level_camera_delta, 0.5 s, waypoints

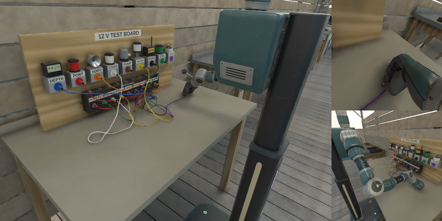R 143 558 1318, -42 91 4, 8 0 100, 2, tips 18 34 106, 18 59 108, 6 43 74, -10 40 66, -22 39 59. Base. Camera 557, 2 46 89, 100 -5 0

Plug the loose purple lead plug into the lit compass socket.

R550494471499500500506t500495501i499506500m500500501r500500500l500500500 B500500500
